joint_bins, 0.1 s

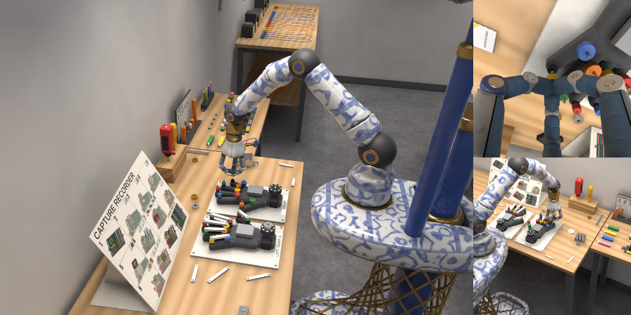R joints 24 46 5 95 -6 40 -106, 529 -175 81, 0 0 -100, 0 100 0, 0, tips 0 -6 132, 7 4 131, -7 4 132. Torso joints 591. Base. Camera 289 1164 1013, 14 -83 -54, -98 -18 3

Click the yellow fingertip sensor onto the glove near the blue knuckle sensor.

127 130 127 128 127 126 129 5 128 128 128 128 128 128 128 128 128 128 128 128 128
